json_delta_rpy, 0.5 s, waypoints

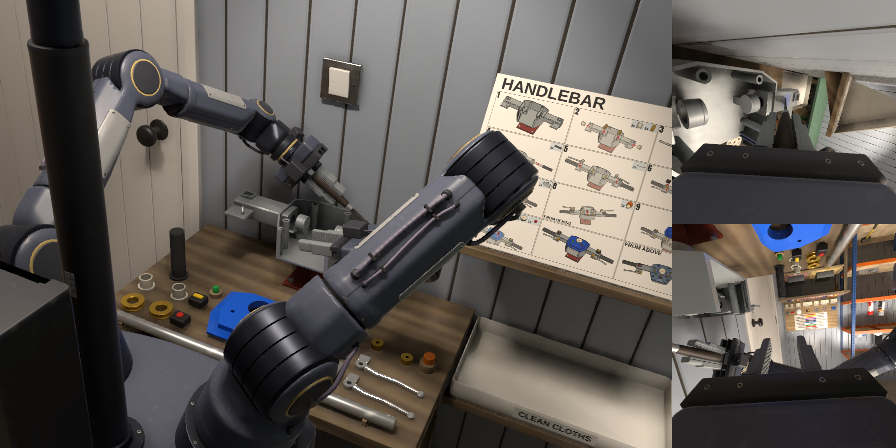R 459 -60 224, 11 97 -23, -99 11 2, 36. L 636 -28 233, 11 -82 -57, 3 -57 82, 21. Base. Camera -473 -458 850, 81 31 -50, 40 -91 9

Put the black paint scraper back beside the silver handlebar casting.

{"right": {"position": {"x": 0.4, "y": -0.5, "z": -0.1}}, "left": {"position": {"x": -1.2, "y": -6.1, "z": 8.3}, "rotation": {"roll": 1.8, "pitch": 0.4, "yaw": -0.2}, "grip": 0.00}}
